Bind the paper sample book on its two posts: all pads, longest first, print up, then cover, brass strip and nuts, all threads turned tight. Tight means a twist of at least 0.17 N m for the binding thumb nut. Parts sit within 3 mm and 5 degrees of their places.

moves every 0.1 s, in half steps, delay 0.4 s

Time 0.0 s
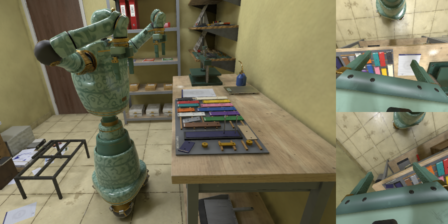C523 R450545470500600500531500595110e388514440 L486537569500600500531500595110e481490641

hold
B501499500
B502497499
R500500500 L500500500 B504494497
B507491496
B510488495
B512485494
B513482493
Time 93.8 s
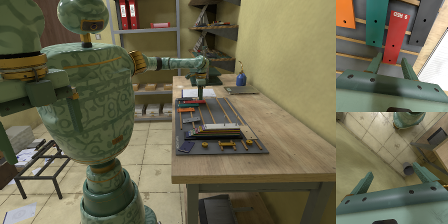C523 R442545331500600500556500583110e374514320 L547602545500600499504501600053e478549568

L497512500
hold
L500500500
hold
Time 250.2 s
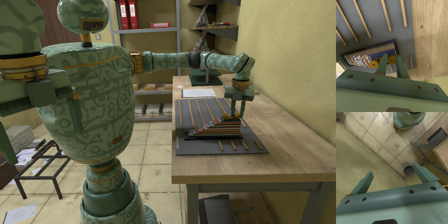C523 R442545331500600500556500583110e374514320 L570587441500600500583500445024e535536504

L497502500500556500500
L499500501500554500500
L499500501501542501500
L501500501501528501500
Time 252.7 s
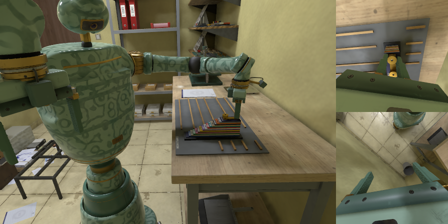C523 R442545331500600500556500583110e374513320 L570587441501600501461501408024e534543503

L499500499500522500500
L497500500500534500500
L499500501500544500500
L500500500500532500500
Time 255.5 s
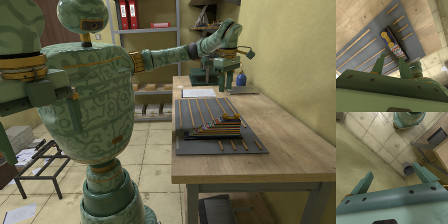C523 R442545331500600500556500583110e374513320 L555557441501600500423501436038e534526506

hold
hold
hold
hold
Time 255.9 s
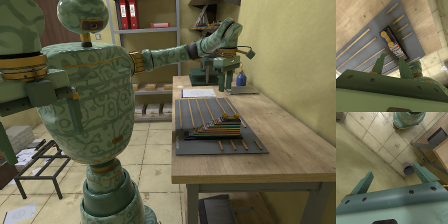C523 R442545331500600500556500583110e374513320 L555557441501600501423501436038e534525506

hold
hold
hold
hold
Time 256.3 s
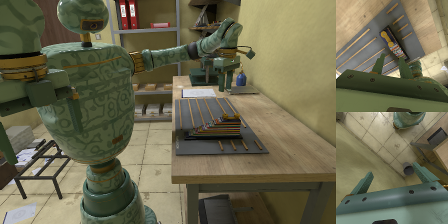C523 R442545331500600500556500583110e374513320 L555557441501600501423501436038e534525506

done
